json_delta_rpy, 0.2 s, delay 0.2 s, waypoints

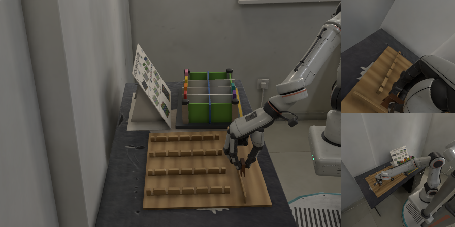R 465 421 106, 7 1 -100, 98 16 7, 8, tips 22 50 177, 34 80 178, 10 79 178, -14 58 86, -30 57 78. Base. Camera 462 1778 941, 16 -89 -43, -99 -16 -3

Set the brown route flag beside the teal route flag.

{"arm": {"position": {"x": 1.7, "y": -5.8, "z": 13.6}, "rotation": {"roll": -0.1, "pitch": -0.1, "yaw": 0.2}, "grip": 0.00, "thumb": {"thumb_x": 0.7, "thumb_y": 12.5, "thumb_z": -3.7}, "index": {"index_x": -1.2, "index_y": -5.7, "index_z": -1.8}, "middle": {"middle_x": -0.9, "middle_y": -5.4, "middle_z": -2.2}, "ring": {"ring_x": 0.0, "ring_y": 1.1, "ring_z": -4.6}, "little": {"little_x": -0.2, "little_y": 1.2, "little_z": -3.5}}, "base": {"forward": 0.1, "left": 0.6, "turn_left": 0.0}}
